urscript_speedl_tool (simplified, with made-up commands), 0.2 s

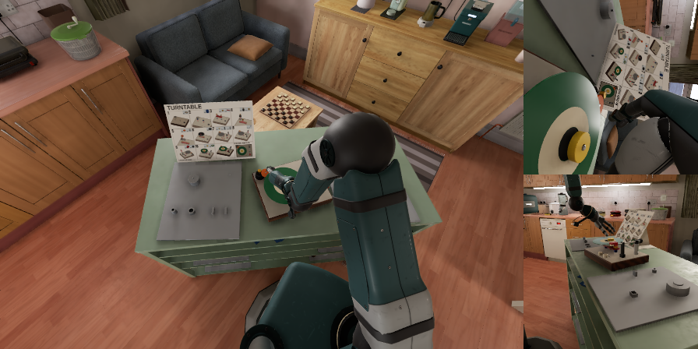R 91 754 460, 37 71 60, -85 0 52, 96, tips 15 -11 123, 23 102 125, 6 105 125. Base. Head 32 58. Camera 903, 0 85 53, 100 0 0

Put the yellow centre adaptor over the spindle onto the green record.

speedl(in_tool([-0.027, -0.009, -0.037, 0.01, 0.08, 0.08]), a=5)
rq_move(45)
set_thumb([0.000, 0.071, 0.004])
set_index([0.005, -0.069, 0.007])
set_middle([0.001, -0.072, 0.000])
set_base([0.000, 0.000, 0.00])
set_head([0.00, 0.00])
